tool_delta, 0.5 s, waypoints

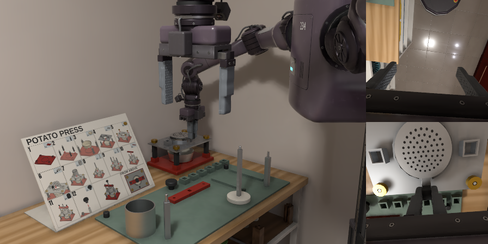R 35 472 1542, 0 100 0, 68 0 74, 15. L 17 132 621, 0 100 0, 77 0 -64, 110. Base. Camera 615, 0 26 97, 100 1 0

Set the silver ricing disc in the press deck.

R498499511500500501485 L500500500499500501500 B500501500
